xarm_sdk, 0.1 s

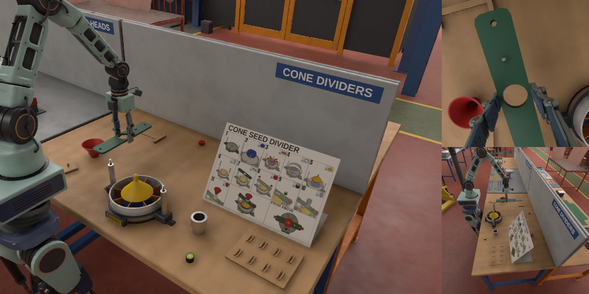R 461 37 985, 0 0 -100, 4 -100 0, 57. Base. Camera -395 -971 1714, 72 46 -52, 56 -83 5
arm.set_servo_cartesian([460.5, 36.8, 984.6, -179.7, -0.1, 2.2])
arm.set_gripper_position(349)
base.move(0.0, 0.0, 0.0)

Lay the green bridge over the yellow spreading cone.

arm.set_servo_cartesian([442.6, 14.0, 992.6, -180.2, -0.1, -6.8])
arm.set_gripper_position(290)
base.move(-0.1, -0.2, 0.0)
